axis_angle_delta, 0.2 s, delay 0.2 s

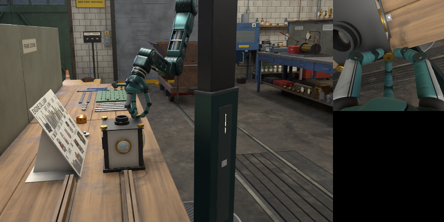R -69 487 187, 0 0 -100, 10 -100 0, 25, tips 0 -20 152, 18 11 152, -18 11 152. Base. Camera -1084 1362 517, 68 -70 -23, -72 -69 -1

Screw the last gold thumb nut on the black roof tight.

position: 0.0 0.0 0.0; rotation: -0.03 -0.01 -1.00 23.5; gripper: 0.6; thumb: 0.0 0.9 -0.4; index: -1.2 -0.8 -0.6; middle: 1.3 -0.7 -0.6
base: 0.0 0.0 0.0
